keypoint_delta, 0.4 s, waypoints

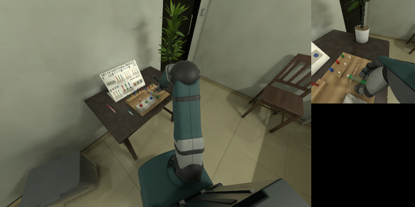R 8 628 700, -58 80 16, 66 34 67, 25, tips 15 27 124, 21 67 126, 5 66 125. Base. Camera 728, 0 75 66, 100 0 0

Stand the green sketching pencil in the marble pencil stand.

R484511563520506425520520429t500500500i500500500m500501500 B500500500
